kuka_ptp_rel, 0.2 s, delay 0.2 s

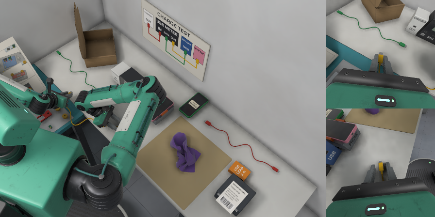R joints 84 2 -124 91 83 -101 1, 475 -82 14, 2 -70 -72, -100 -4 0, 32. L joints 82 49 -124 127 3 -67 -73, 533 204 60, 76 -7 -65, -10 -100 0, 15. Torso joints 686. Base. Camera -152 -484 1301, 52 15 -84, 32 -95 2

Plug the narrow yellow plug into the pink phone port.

R: PTP_REL {A1 -0.07, A2 -0.01, A3 0.02, A4 -0.17, A5 0.06, A6 -0.06, A7 0.41}
R: GRIP(0.0)
L: GRIP(0.0)
